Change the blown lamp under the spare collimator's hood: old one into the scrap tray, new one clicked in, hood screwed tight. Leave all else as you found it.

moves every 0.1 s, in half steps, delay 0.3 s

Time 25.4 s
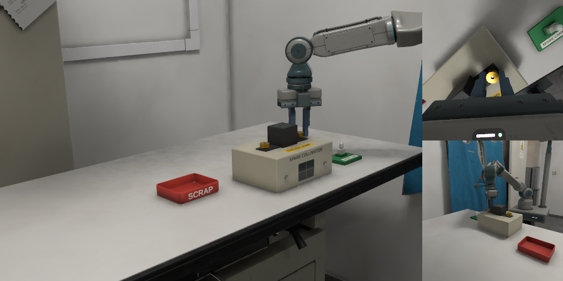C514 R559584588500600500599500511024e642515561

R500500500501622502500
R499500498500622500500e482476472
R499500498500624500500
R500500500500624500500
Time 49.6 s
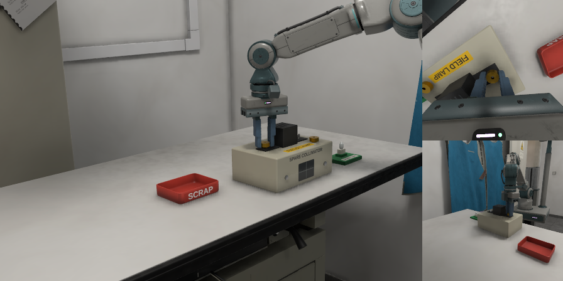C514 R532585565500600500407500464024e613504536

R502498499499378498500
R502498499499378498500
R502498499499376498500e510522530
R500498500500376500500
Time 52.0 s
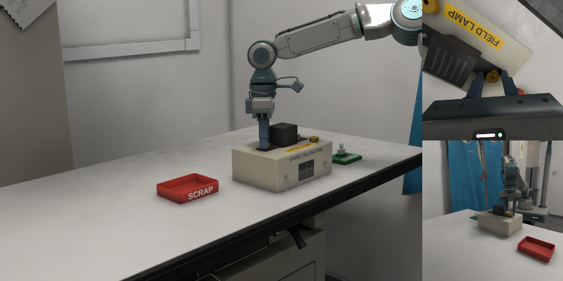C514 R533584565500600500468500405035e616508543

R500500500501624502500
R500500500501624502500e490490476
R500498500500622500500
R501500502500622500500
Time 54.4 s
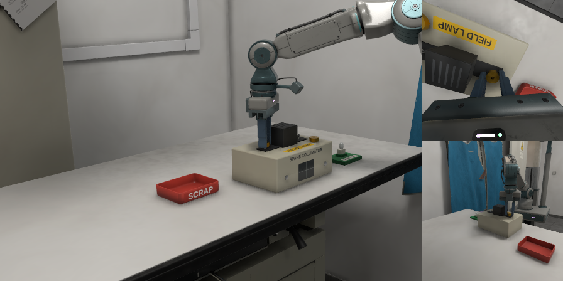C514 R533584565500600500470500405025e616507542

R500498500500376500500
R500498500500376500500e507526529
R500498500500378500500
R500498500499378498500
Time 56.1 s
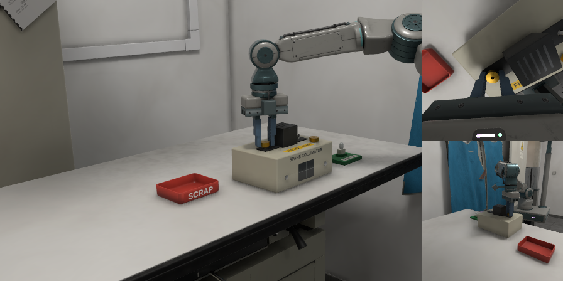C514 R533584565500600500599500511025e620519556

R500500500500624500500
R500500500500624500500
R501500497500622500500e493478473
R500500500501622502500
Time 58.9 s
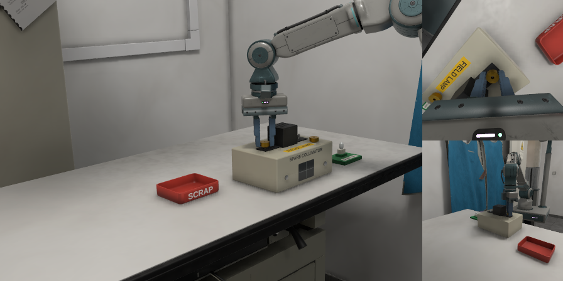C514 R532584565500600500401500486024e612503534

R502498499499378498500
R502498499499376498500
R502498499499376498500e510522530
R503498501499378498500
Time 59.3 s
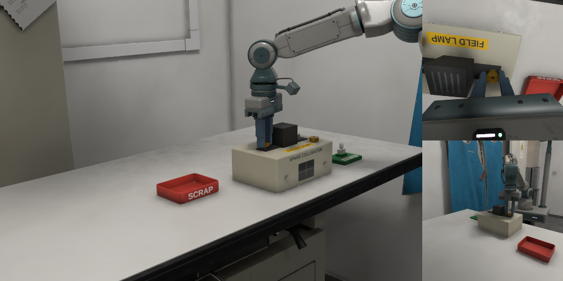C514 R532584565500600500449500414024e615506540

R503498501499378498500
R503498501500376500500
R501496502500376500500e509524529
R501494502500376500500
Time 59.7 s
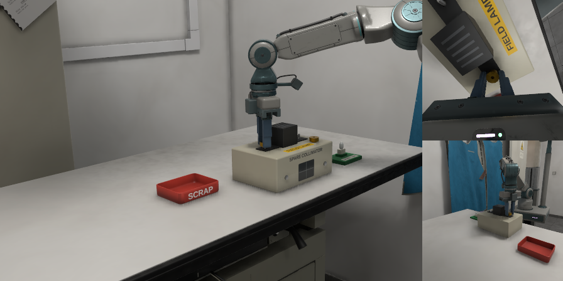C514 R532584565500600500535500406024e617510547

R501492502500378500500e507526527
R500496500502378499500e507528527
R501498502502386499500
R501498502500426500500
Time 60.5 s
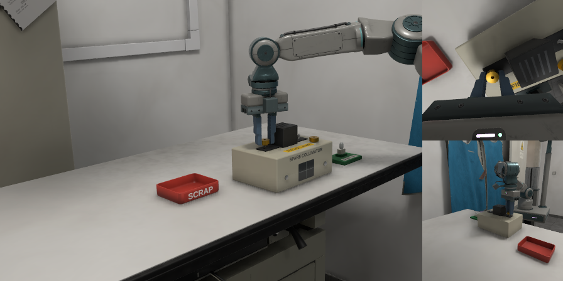C514 R533583565500600500594500533024e620520557

R501484502
R503470497
R524478475
R541498451
R541514453
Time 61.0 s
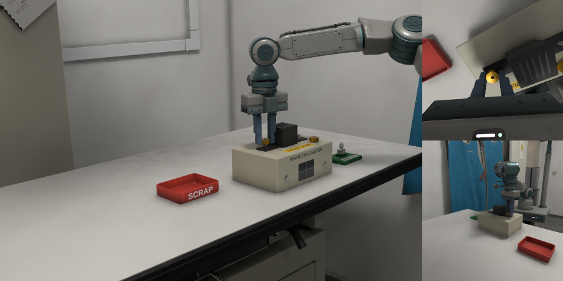C514 R533582565500600499594500534024e621520557

R529524467e524492503
R513530483e509506510
R506530494
R501518497
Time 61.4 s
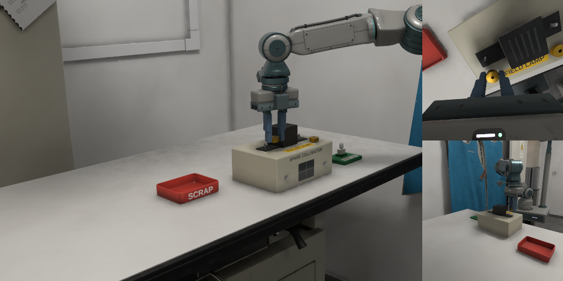C514 R539580558499600501594500534024e627514555

hold
hold
hold
R500500500500500500511
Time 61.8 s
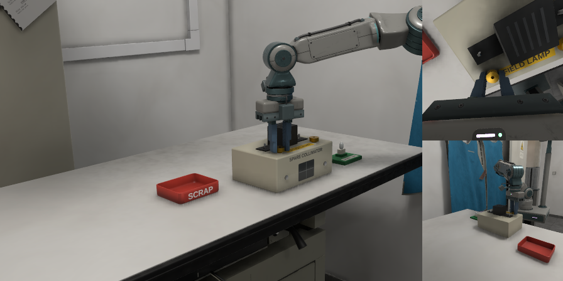C514 R541586556500600500594500533024e628515556

hold
hold
hold
hold
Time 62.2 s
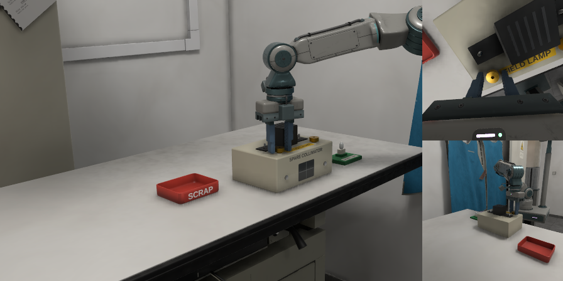C514 R541586556500600500594500533035e628515556

hold
R503482501503498501500
R509462503506494504540
R530446509517486513540
R549444520528478522525
R555452539536472526500e608446471
R545470559540470525500e599462476
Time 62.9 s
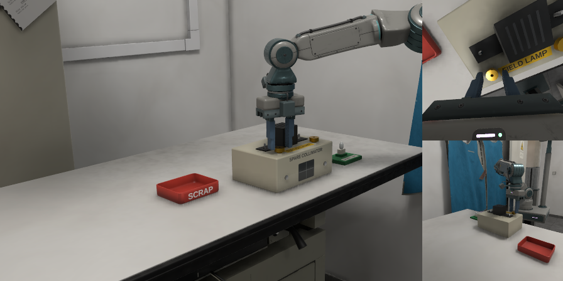C514 R542582556498600502594501535053e630513555

R514492573541470522500e565480487
R483508571540472520500e528494495
R466522555530480513500e497506505
R466530538518488509500e481514513
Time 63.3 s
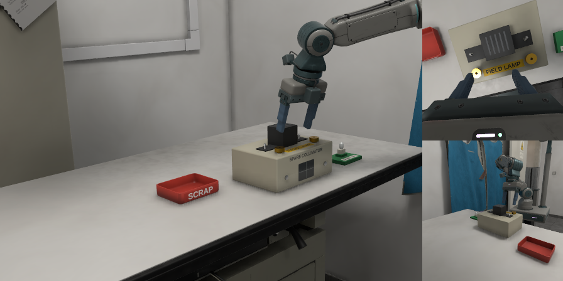C514 R552573564479595524585505552078e650502549

R473532526e476516516
R482532516503500501500e480516515
R492518509
hold
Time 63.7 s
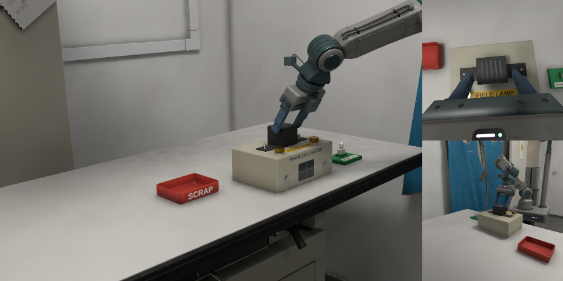C514 R547576576465585540576500565078e652502550

hold
R500500500
R500500500500500500476
hold
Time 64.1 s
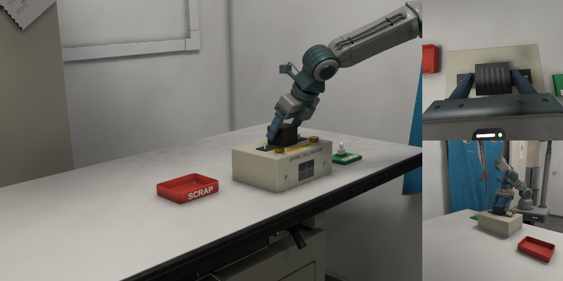C514 R545580579464584541576500565078e649504552

hold
R500500500
hold
hold
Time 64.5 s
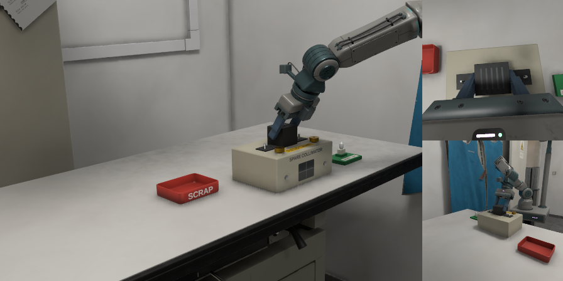C514 R545581579464584541576500565060e649504552

R500484500
R500466500
R500446500
R497438505
R479444526e491504505
R461464547e470524523
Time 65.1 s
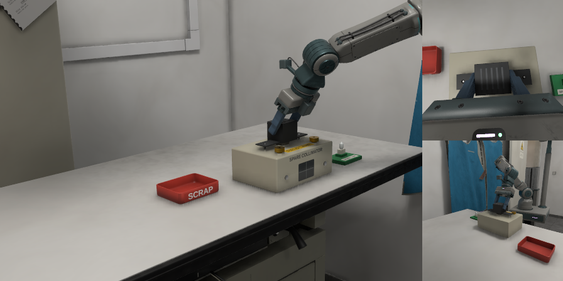C514 R545576579465584541576500565060e650503551

R455510550e460534532
R464546539e463536529
R480556521e476528523
R494550508
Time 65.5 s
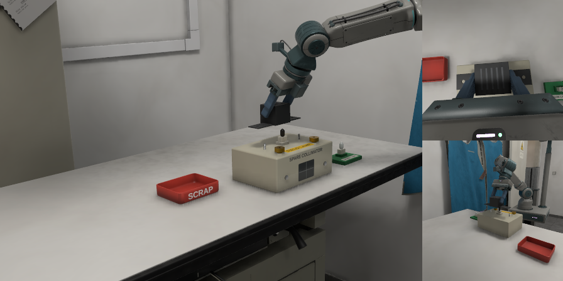C514 R540567585465584540576500565060e648504552

R502536499
R501528497
R500516500
hold
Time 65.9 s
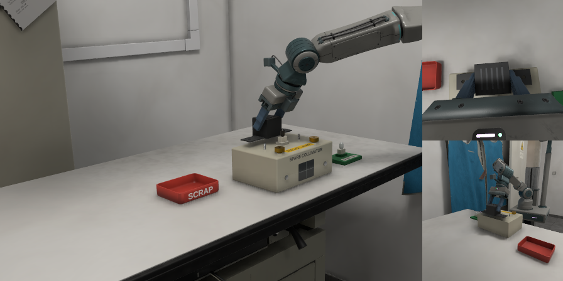C514 R536578589465584541576500565060e643510557

hold
hold
R500500500500500500514
hold
hold
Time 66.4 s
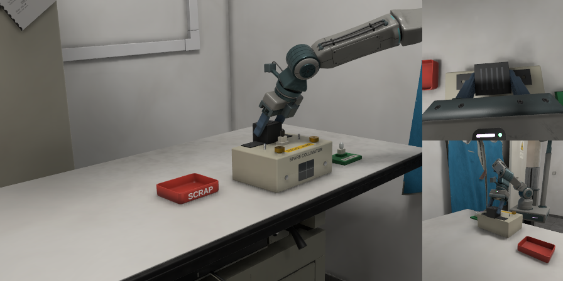C514 R536581589465584541576500565060e642511557

hold
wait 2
R512498486
R524498471
R534502462
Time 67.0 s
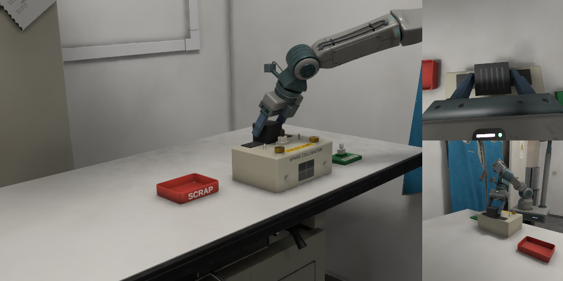C514 R536581589465584541576500565074e642511557

R536508461e529480484
R533510466
R525508473
R514506485
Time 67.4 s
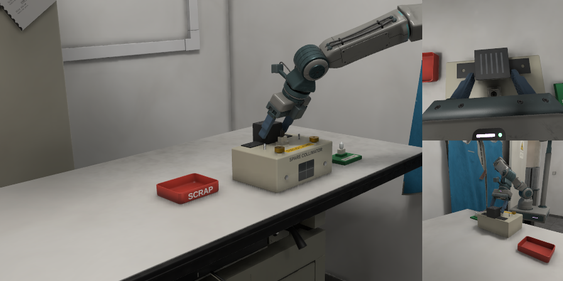C514 R541581583464584541576500565074e645507555

hold
hold
R500500500
R500500500500500500460
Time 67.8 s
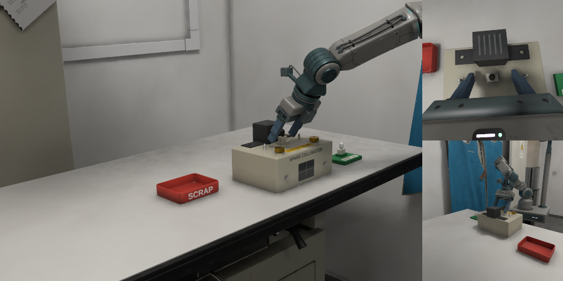C514 R545582578464584541576500565074e649504552

R500500500500500500460
R500500500500500500460
R500500500500500500475
hold
hold
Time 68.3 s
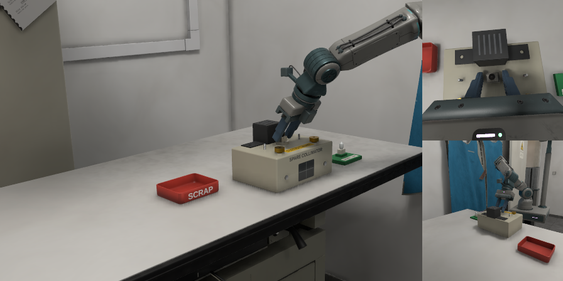C514 R545582578464584541576500565034e649504552

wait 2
R500492500
R500484500
R500474500
R500474500
R500480500
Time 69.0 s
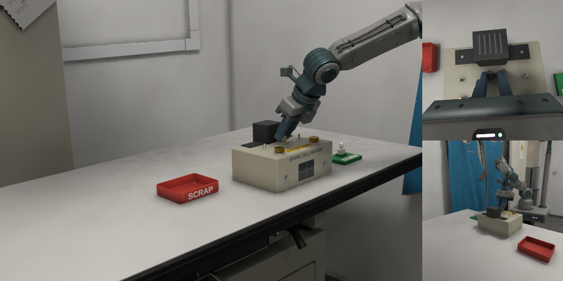C514 R545582578465584541576500565021e649504552

R500482500
R500488500
hold
hold
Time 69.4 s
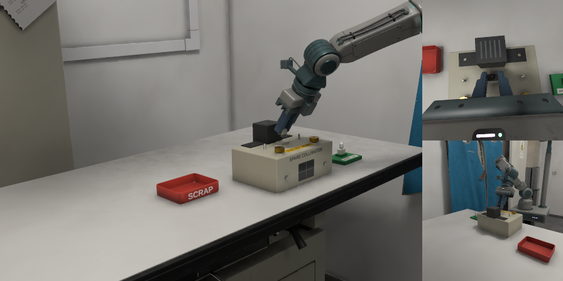C514 R545577578464584541576500565021e650503550

hold
R492494482500498500500
R480488464500494500500
R453486448501490502500e468502500
R429488443501486502500e447512507
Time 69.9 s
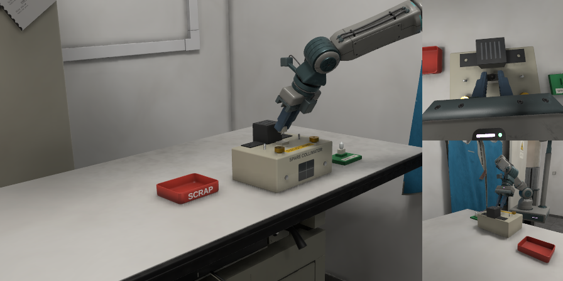C514 R545576578464584541576500565021e651502550

R409494446501484502500e428522507
R400498451501484502500e418528506
R394506459501484502500e412536508
R394514465501484504500e411540504
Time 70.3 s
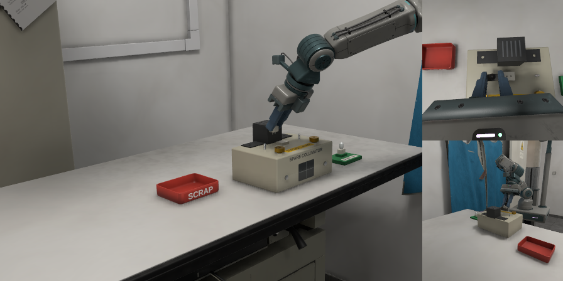C514 R536573569461584539571500570021e644503550

R395526469501484504500e413548503
R398536472501484504500e414554501
R402548477501486504500e418558500
R406556482504486505500e421562496
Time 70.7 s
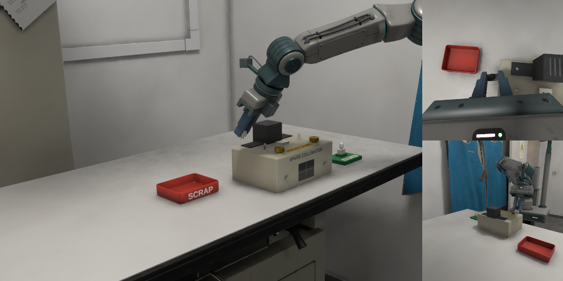C514 R514575560456583534562501578021e626510551

R411556485504486505500
R418554487503486503500
R438542491501490504500
R458528495501492504500
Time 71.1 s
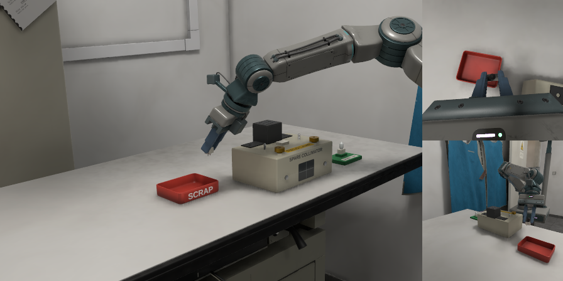C514 R494584555451582530554501584021e608522551

R481512500
R494504500
hold
hold
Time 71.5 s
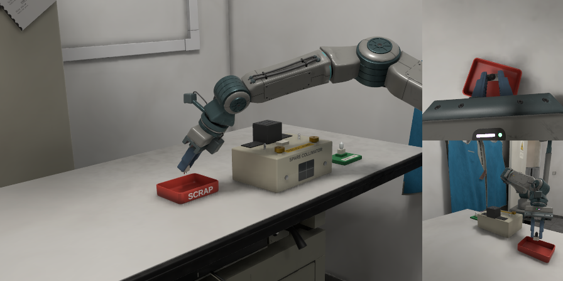C514 R480594553447580528547500588021e597532549

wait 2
R502514499
R504530499
R504540499e496518508
R502540499
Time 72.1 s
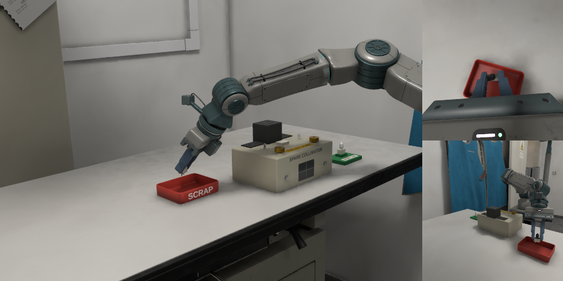C514 R479594553447580527546500589021e596533549

R500532500
R500524500
hold
R500504500
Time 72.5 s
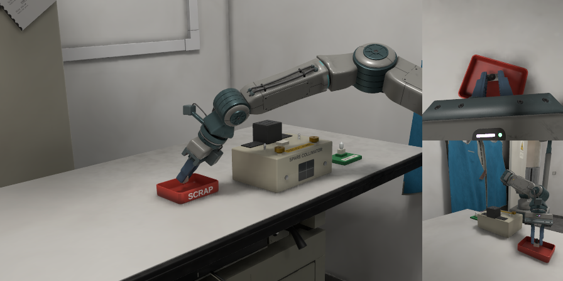C514 R480601553447580528546500589021e596536550

hold
hold
R500500500500500500515
hold
hold
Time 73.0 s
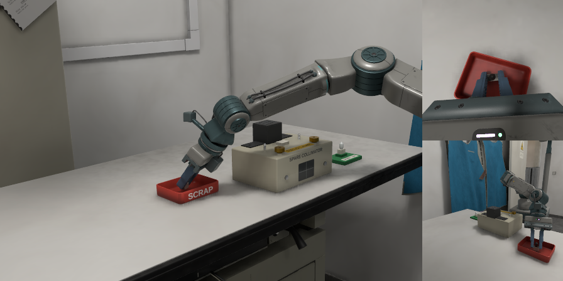C514 R479605553447580528546500589021e595537550

hold
hold
hold
hold
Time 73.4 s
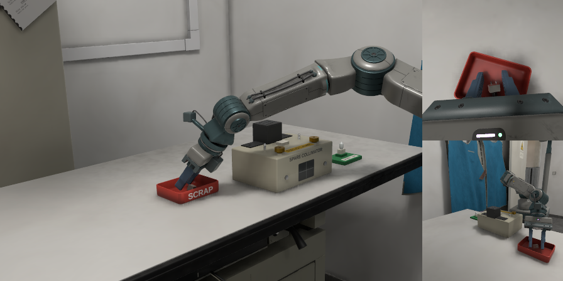C514 R479605553447580528546500589036e595537550

R508482498
R518464496
R539450504499502498500
R562450516499506498500e555454520
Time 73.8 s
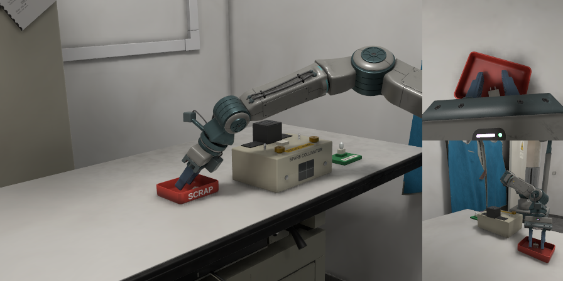C514 R479605553447580528546500589036e595537550

R581448524499508498500
R592448529497508499500
R592446529497508499500
R593446528499508498500e587446509
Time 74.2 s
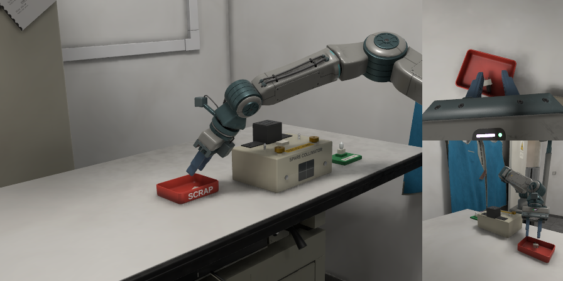C514 R489594554448581529549500587036e602529551

R594446530499508496500
R595448532497508497500
R595452534497508497500
R598460535499510498500e592462493
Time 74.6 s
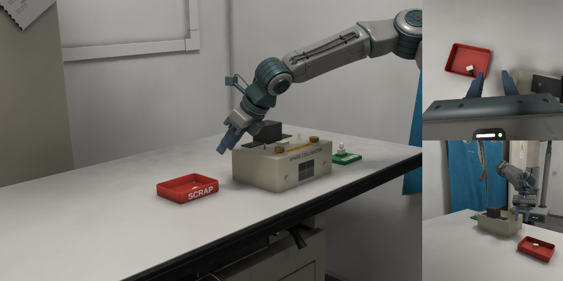C514 R509583560450581531554500584036e620517554

R599470539499510498500e594472492
R600480543499508498500e594478492
R602488547497508499500
R601496551497508499500
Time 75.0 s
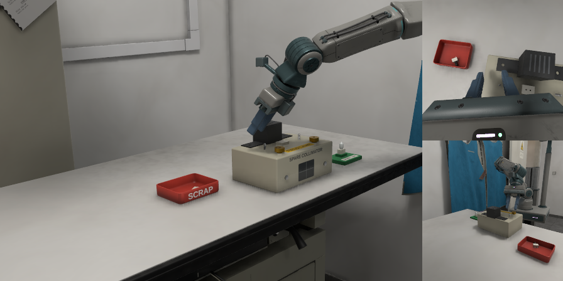C514 R529573567453582533559501581036e640507553

R599504552499508496500
R597512552499510496500e580504493
R593522554499510498500e577512498
R591530559499508498500
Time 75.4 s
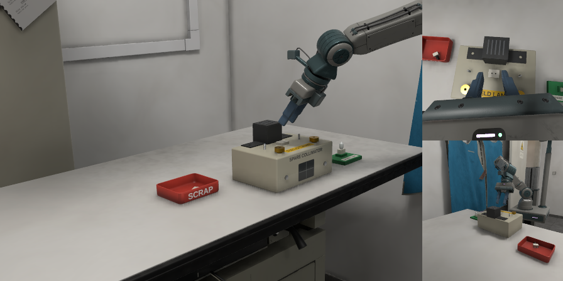C514 R551571577456583535564501577036e660503551

R584538559499508498500
R583546559499508498500
R581550560500510500500
R578552559500510500500e550528505
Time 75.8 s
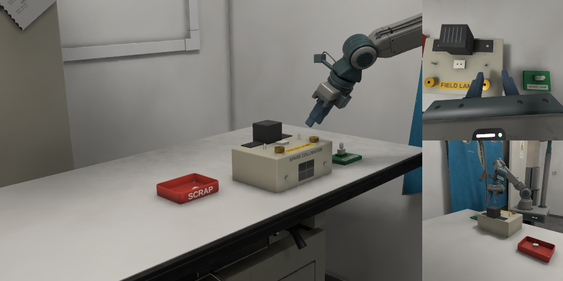C514 R570576588459583537568501573036e676505550

R573550556499508498500e547530508
R568546554499508498500e540528508
R554534541
R536524526500504500500
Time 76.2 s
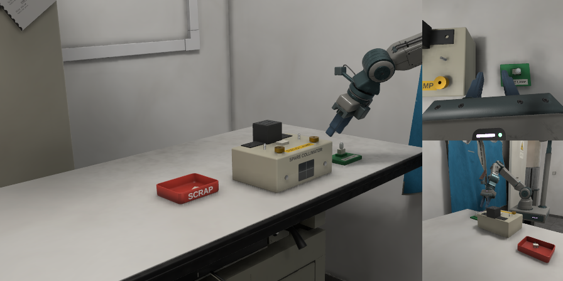C514 R587587600462584540573501568036e687509550

R519512513
hold
hold
hold
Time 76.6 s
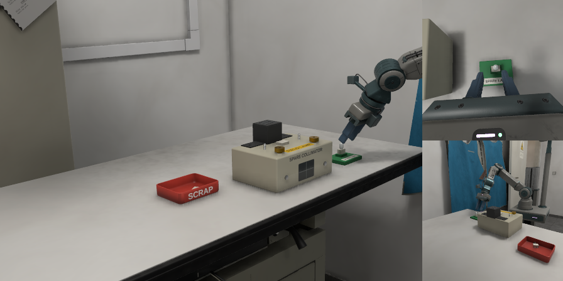C514 R598594608464584541576500566036e694514551

R497510509
R493522517
R490530520
R489528516
R488526514
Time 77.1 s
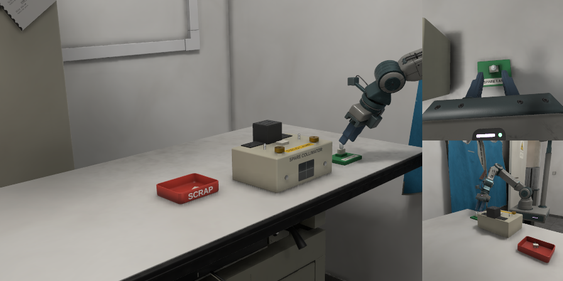C514 R598595609464584541576500565036e694515551

R489524512
R494514506
R499504503
hold
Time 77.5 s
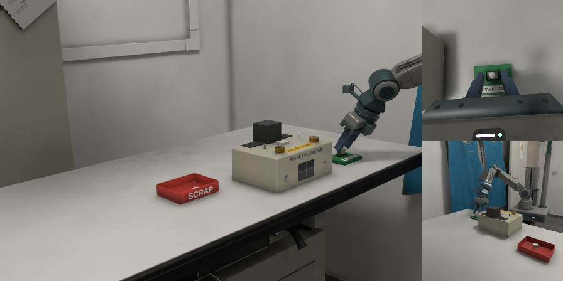C514 R595601613464584541576500565036e691518556

hold
R500500500500500500473
hold
hold
hold
